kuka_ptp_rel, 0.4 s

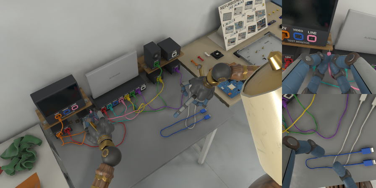R joints 77 75 -102 128 -119 68 37, 600 -289 135, 36 20 -91, -88 -26 -40, 32, tips 0 -26 163, 146 0 157, 0 25 163, -146 0 158. L joints 70 48 -106 121 -13 -53 -149, 768 183 183, 95 -13 -29, 18 -55 82, 3, tips 0 10 178, 10 0 177, 1 -12 179, -12 1 178. Torso joints 352. Base. Camera 87 302 1184, 52 -31 -80, -56 -83 -5

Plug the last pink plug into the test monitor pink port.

R: PTP_REL {A1 -4.42, A2 1.40, A3 0.60, A4 -4.42, A5 6.02, A6 12.68, A7 15.61}
L: PTP_REL {A1 -4.59, A2 5.99, A3 -0.16, A4 -5.69, A5 -2.79, A6 -4.26, A7 -0.03}
L: GRIP(0.0)
L: SET_thumb({thumb_x 0.0, thumb_y 1.2, thumb_z 0.2})
L: SET_index({index_x 1.0, index_y 1.0, index_z 1.1})
L: SET_middle({middle_x 0.0, middle_y -1.1, middle_z 1.1})
L: SET_ring({ring_x -2.2, ring_y 0.1, ring_z 1.2})
